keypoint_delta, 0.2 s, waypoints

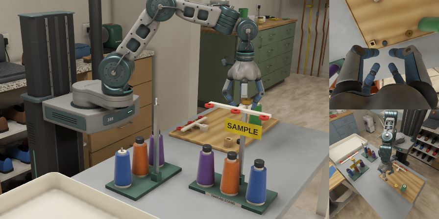R 279 429 1299, 3 100 -1, 99 -3 -15, 43, tips 0 -31 157, 31 0 157, 0 31 158, -31 0 157. Base. Camera 1398, 0 33 94, 100 -1 0

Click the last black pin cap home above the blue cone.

R508516506493499499493502501t500501500i500500500m500500500r500500500
